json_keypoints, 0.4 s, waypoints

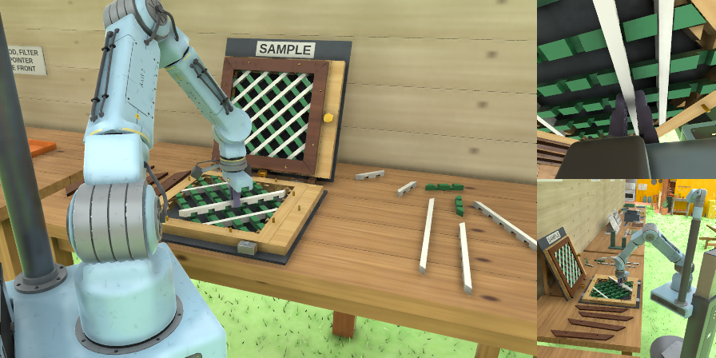R 398 327 56, 1 0 -100, -7 -100 0, 11. Base. Camera -24 -606 524, 45 81 -37, 87 -49 0
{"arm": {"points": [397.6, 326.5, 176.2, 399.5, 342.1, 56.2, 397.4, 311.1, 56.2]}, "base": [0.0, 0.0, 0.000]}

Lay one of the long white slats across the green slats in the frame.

{"arm": {"points": [398.4, 327.0, 169.0, 399.2, 336.5, 49.0, 397.7, 316.4, 49.0]}, "base": [-0.1, 0.1, 0.000]}
